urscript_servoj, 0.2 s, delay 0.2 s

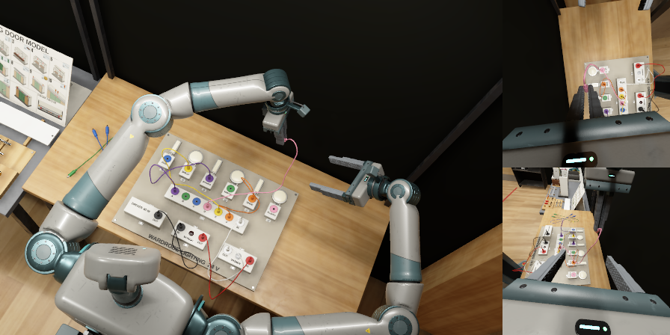R joints 102 65 -89 89 140 -71 -59, 630 -310 386, 14 80 -59, 98 -17 0, 100. L joints 108 -5 -95 50 116 -85 -33, 697 -147 350, 0 -23 -97, -100 -4 1, 11. Torso joints 762. Base. Camera -93 -246 1751, 42 9 -90, 42 -90 11
servoj([1.7759, 1.1409, -1.5504, 1.5481, 2.4368, -1.2435, -1.0316]) # right
rq_move(56) # right
servoj([1.8883, -0.0822, -1.6612, 0.8759, 2.0182, -1.4870, -0.5678]) # left
rq_move(234) # left
set_torso([0.762])
set_base([0.000, 0.000, 0.0000])

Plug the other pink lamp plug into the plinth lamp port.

servoj([1.7768, 1.1394, -1.5505, 1.5505, 2.4360, -1.2415, -1.0287]) # right
servoj([1.6587, -0.0701, -1.6304, 0.9215, 1.9430, -1.1576, -0.6092]) # left
rq_move(255) # left
set_base([0.000, 0.000, -0.0002])
